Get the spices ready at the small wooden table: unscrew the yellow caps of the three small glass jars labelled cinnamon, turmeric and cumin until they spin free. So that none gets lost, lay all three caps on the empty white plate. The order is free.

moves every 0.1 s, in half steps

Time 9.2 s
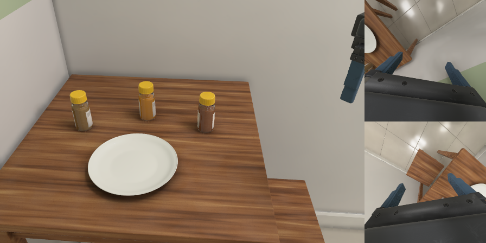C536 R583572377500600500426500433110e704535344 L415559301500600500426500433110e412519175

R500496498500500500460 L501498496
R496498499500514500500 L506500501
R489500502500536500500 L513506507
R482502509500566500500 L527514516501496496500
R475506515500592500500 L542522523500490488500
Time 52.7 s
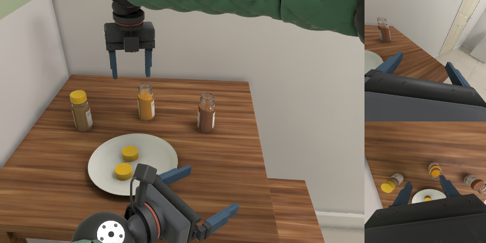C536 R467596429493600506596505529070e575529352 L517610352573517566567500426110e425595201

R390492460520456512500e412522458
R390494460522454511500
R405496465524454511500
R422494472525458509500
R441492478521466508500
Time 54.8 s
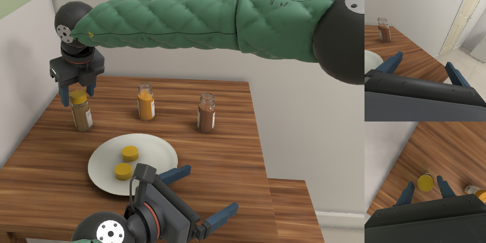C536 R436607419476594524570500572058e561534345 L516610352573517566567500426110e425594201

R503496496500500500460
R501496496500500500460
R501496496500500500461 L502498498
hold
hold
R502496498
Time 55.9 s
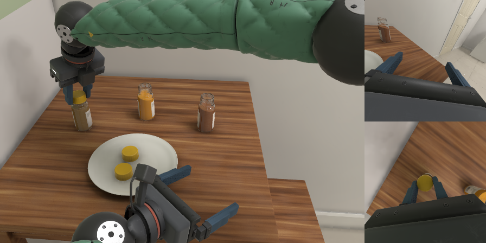C536 R436606419476594523570500572038e561535345 L517611352573517566567500426110e425595201

R503474496
R518456493
R540446485
R567450481
R587466474
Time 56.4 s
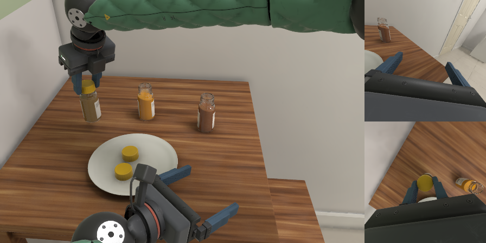C536 R446597416475594524570500572038e573525350 L517610352573517566567500426110e425594201

R598482470e588468532
R602488469
R600486467
R601488463
R600488457 L500496498
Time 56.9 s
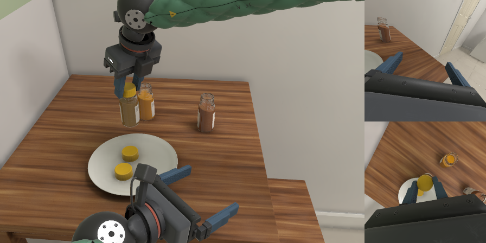C536 R470594409475594524570500572038e603513358 L517611352573518566567500426110e425595201

R595490452
R593494445e578488507
R587496440e571484502
R585498433
R578500428
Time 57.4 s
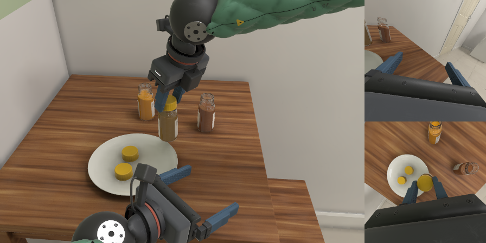C536 R496594393475594524570500572038e628507359 L517611352573517566567500426110e425595201

R577504421e568520505
R571504418e568534507
R567506418
R564508415
R560506416 L504496501
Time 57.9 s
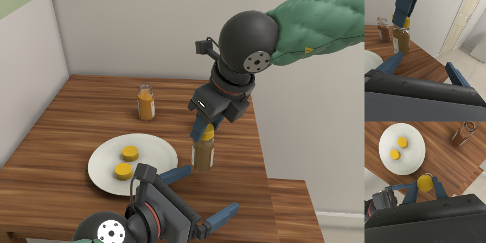C536 R514596372475594524570500572038e649510359 L517611352573518566567500426110e425595201

R556506421e538506495 L513496509e512504521
R548504434e527502495 L525498519
R534502454 L533496527
R520502471 L538498532
L540498536
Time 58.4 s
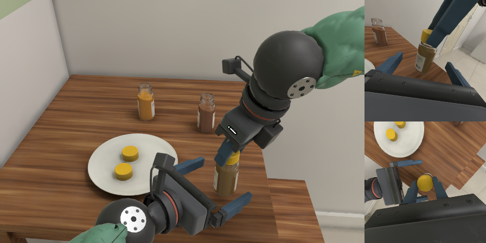C536 R524598360475594524570500572038e658511357 L523611358573517566567500426110e428594208

L537500532500500500475
L526498522
L516496511
R501494496 L507494504
L502494498
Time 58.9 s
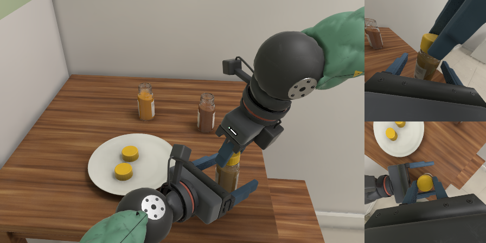C536 R524598359476594524570500572038e658511357 L529611364573518566567500426085e432594215

hold
L500496498500498500460
L498496498500498500460
L498496498500500500460
L501496496500500500460
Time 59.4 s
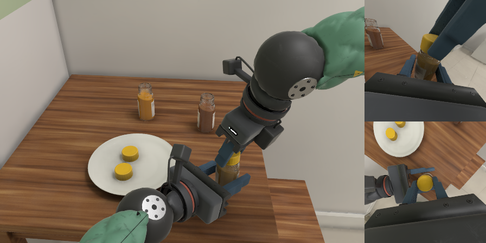C536 R524598359476594524570500572038e659511357 L529611364573518566567500426045e432593215

L501496496502500500460
L500496498502500500460
L500498498500500500460
hold
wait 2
R501496496500500500527
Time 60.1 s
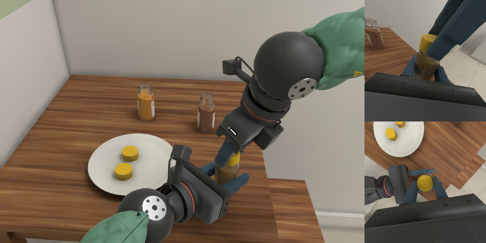C536 R524598360475594524570500572038e658511357 L529611364573517566567500426041e432593215

hold
hold
hold
hold
hold
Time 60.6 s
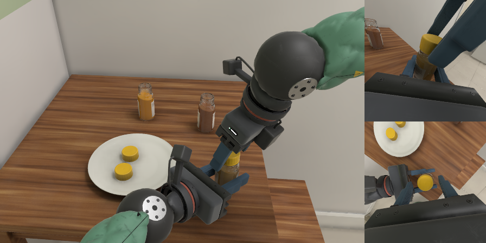C536 R524598359475594523570500572065e659511357 L529611364573518566567500426041e432593215

R500496498500510498500
R502498500496526497500
R502498500493548495500e456488506
R504498499489568494500
R503496496487580493500e440484504
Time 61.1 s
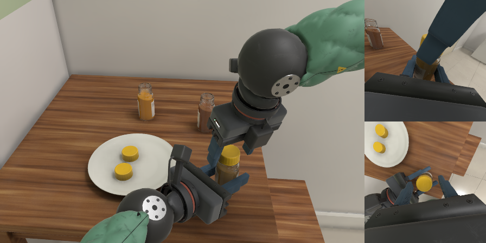C536 R524598360486596525589501545065e653509358 L530611364573517566567500426041e432593215

R505498497485586495500
R503496496484588497500
R503498495484586499500e462498505
R501498494485586501500
R499496494487584506500
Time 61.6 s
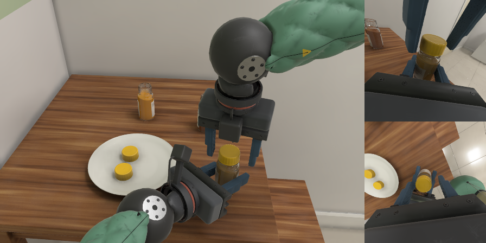C536 R525598359505599512592500461065e644506358 L530611364573517566567500426041e432593215

R499496496486586507500e489508504
R499498496488586510500
R496496497490576510500
R496496497492560509500
R496496497497536505460
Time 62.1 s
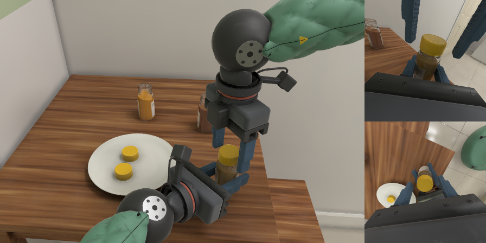C536 R524598359501600500551500414065e646508358 L530611364573518566567500426041e432593215

R499498496500516502460
R501498496500504500460
R500496498500500500460
R500496498500500500490
R501496496500500500490
R501496496500500500490
hold
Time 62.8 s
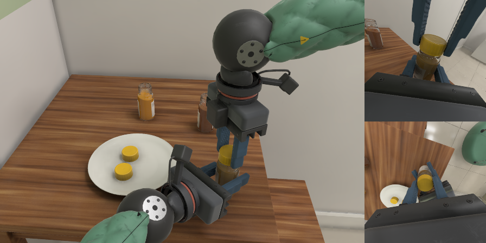C536 R524598359500600500544500410038e646508358 L530611364573518566567500426041e432593215

hold
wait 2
R501496496500476500500
R501496496500448500500e489508504
R501496496500418500500
R501496496500394500500
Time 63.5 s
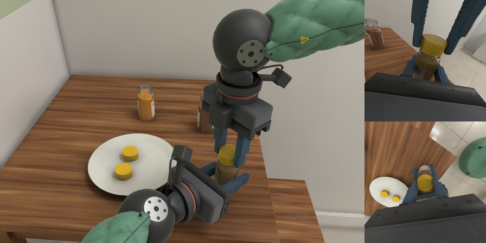C536 R524598359500600500565500424038e646509359 L529611364572518567568501427041e432592215

R501498496500386500500e492526509
R501496496500384500500
R501496496500386500500
R501496496500386500500e493522507
R501496496500390500500
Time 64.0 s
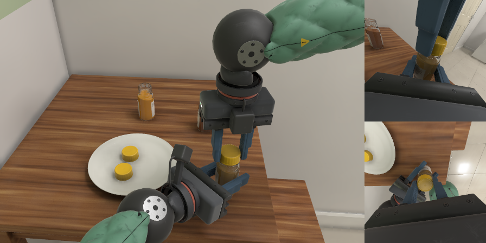C536 R524598359500600501597500526038e648513360 L530611364573518566567500426041e432592216

R499496496498390500500e491518506
R499496496498390500500
R501496496498392500500e493520507
R501496496498390500500
R501496496498390500500e495516505
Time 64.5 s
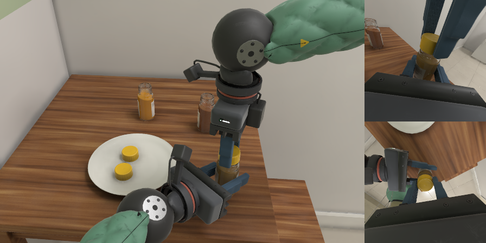C536 R524598359500600501529499596038e648517361 L530611364573518566567500426041e432592215

R501496496498392500500
R501496496498392500500
R501496496498390500500e493516505
R501496496498390500500
R501496494498392500500
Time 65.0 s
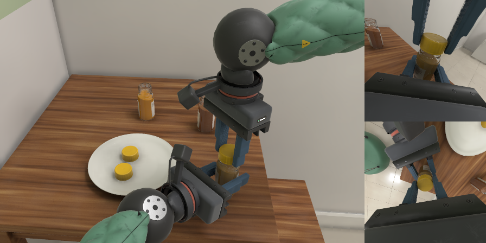C536 R524598359500600501443499582038e649520361 L530611364573518566567500426041e432593215

R501496494498390498500e489518506
R501496496498392498500
R501496496498390498500e489510504
R501496496498392498500
R501494496498390498500
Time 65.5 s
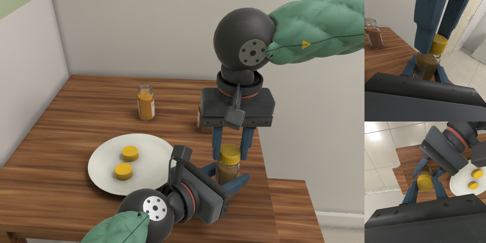C536 R524598359500600501400500496038e650523362 L530611364573518566567500426041e432593215

R501496496498390498500e491514504
R501496496500392500500
R501496496500394500500e487512504
R501494496500414498500
R501490496500434498500
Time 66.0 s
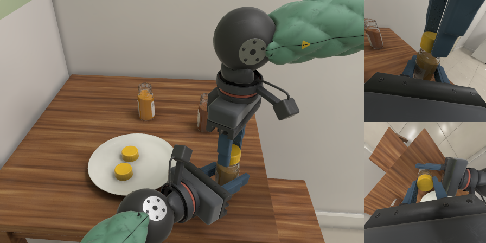C536 R524597359500600500454500411038e650525362 L530611364573518566567500426041e432593215

R501488496500464500500
R500486498
hold
hold
hold
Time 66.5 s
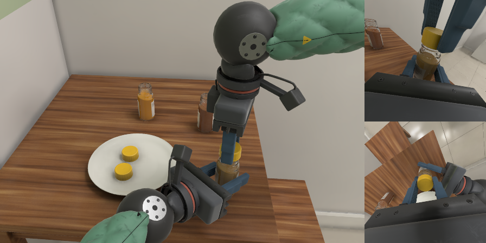C536 R524596359500600500468500405038e650525362 L530611364573518566567500426041e432593215

R500486498
R498474498500504500500
R485470505500520500500e475488501
R469476514500542500500e455488503
R446498524500570500500e436492506
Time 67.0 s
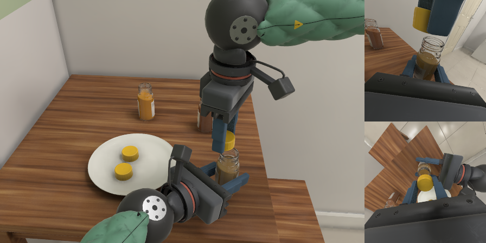C536 R520591362500600500449500414038e647522362 L529611364573518566567500426041e432593215

R428520535500590500500e415502508
R418532543500600500500e401508507
R416534544502600500500e397514504
R414536544502600500500e394518501 L501494496
R414540542502602500500e393518497
